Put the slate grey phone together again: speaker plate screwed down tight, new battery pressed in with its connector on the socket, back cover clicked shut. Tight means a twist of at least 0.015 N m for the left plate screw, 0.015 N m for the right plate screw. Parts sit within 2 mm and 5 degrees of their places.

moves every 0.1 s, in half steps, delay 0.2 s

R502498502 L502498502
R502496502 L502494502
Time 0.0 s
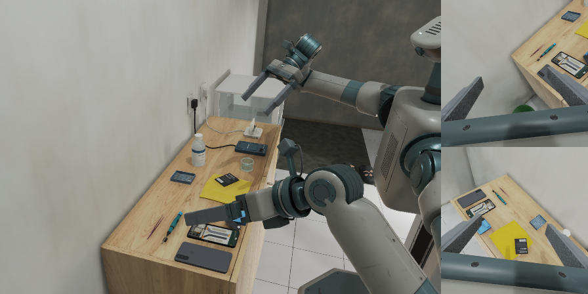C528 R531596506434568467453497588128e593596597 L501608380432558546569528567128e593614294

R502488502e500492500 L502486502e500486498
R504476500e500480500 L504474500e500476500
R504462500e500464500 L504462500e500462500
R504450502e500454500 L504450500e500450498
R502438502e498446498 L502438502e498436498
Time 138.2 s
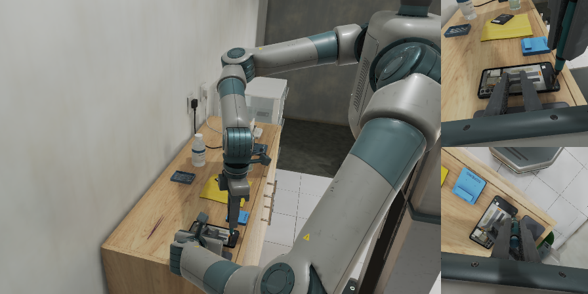C528 R515659429500600500489500401014e518565510 L500678441521549584597500475022e534603328

R500504504498646500500
R502504504498646502500
R502504504498646502500
R502504504500648500500
R502504504500648500500
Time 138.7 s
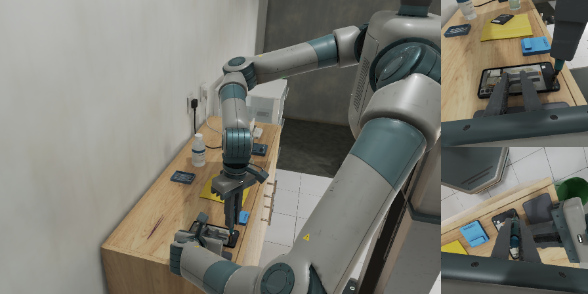C528 R515659429499600500408499460014e520573512 L500678441521549584597500475022e534603328

R502504504500646500500e523558506
R502504504500646500500
R502504504498646500500
R502504504498646500500
R502504504500646500500
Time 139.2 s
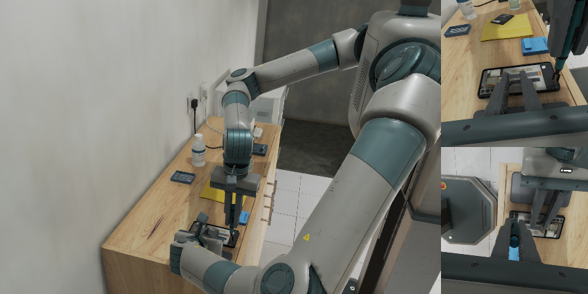C528 R514659429499600500420499560014e525584513 L500678441521549584597500475022e534603328

R502504504500646500500
R502504502500646500500
R504504504500646500500
R504504502498646500500
R504504502498646500500
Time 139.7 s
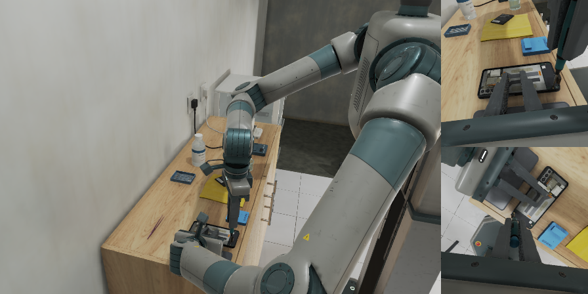C528 R514659429499600500501500600014e530595512 L500678441521549584597500475022e534603328

R502504502498646498500
R502504502498646498500
R502504502498640498500
R502498502500600500500
R502494502500548500500
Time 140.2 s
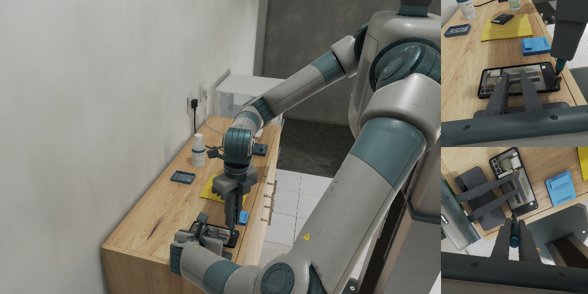C528 R514659429499600500587501550014e539607509 L500678441521549584597500475022e534603328

R502494502500474500500e477470510
R502494502500416500500
R500496504500378500500
R502498504500362498500
R502496502500358498500
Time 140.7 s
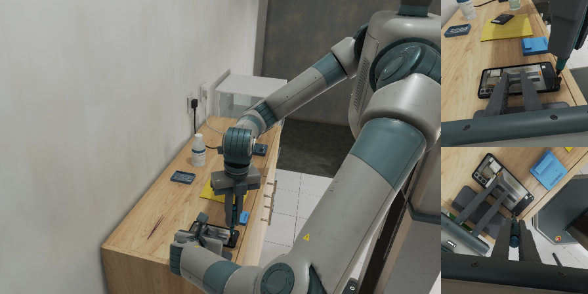C528 R515659429499600500583501556014e536603510 L500678441521549584597500475022e534603328

R502496502500356498500
R502496502500356500500
R502498502500356500500
R502498502500358500500
R502498502500358498500
